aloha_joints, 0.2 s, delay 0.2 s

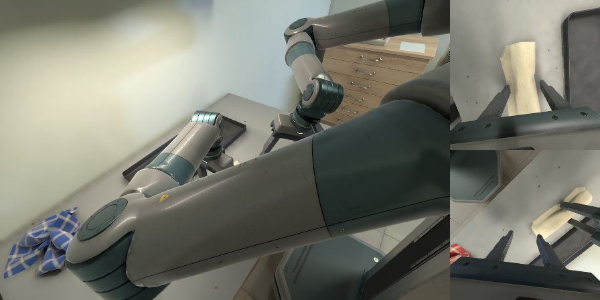R joints 73 5 -107 129 -134 97 -3, 397 52 879, 36 6 -93, 71 63 31, 65. L joints 61 45 -87 111 64 -81 -23, 509 222 804, 0 0 -100, 100 -2 0, 82. Torso joints 773. Base. Camera 194 531 1378, 48 -56 -67, -79 -61 -5
[1.059, 0.778, -1.519, 1.946, 1.115, -1.422, -0.395, 0.64, 1.277, 0.096, -1.872, 2.254, -2.335, 1.686, -0.055, 0.51, 0.773, 0.000, 0.000, 0.000]

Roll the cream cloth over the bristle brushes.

[1.044, 0.778, -1.523, 1.936, 1.096, -1.401, -0.399, 0.64, 1.277, 0.095, -1.872, 2.255, -2.336, 1.687, -0.054, 0.51, 0.773, 0.000, 0.000, -0.001]
